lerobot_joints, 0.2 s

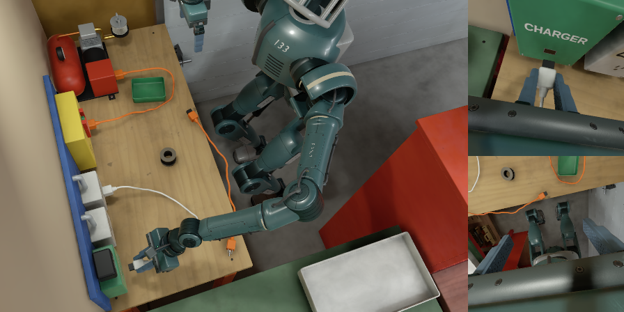R joints 140 19 -99 91 -43 98 -108, 351 -34 1180, 0 0 -100, 0 -100 0, 110. L joints 96 57 -124 74 -105 21 35, 647 432 831, 70 -1 -71, -1 -100 0, 24. Torso joints 329. Base. Camera 612 732 2099, -24 -38 -90, -93 35 10
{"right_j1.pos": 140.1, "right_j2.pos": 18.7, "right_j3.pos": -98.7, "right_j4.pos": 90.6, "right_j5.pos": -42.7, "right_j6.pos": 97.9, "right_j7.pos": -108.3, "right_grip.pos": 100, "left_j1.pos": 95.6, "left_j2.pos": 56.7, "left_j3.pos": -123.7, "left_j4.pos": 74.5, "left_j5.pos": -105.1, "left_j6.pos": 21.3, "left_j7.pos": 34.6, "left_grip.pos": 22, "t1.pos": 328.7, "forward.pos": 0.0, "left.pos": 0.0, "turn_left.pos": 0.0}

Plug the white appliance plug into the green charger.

{"right_j1.pos": 140.1, "right_j2.pos": 18.7, "right_j3.pos": -98.7, "right_j4.pos": 90.7, "right_j5.pos": -42.7, "right_j6.pos": 97.9, "right_j7.pos": -108.3, "right_grip.pos": 100, "left_j1.pos": 93.9, "left_j2.pos": 53.8, "left_j3.pos": -122.8, "left_j4.pos": 69.6, "left_j5.pos": -99.8, "left_j6.pos": 20.7, "left_j7.pos": 29.8, "left_grip.pos": 0, "t1.pos": 328.8, "forward.pos": -0.1, "left.pos": 0.0, "turn_left.pos": 0.0}
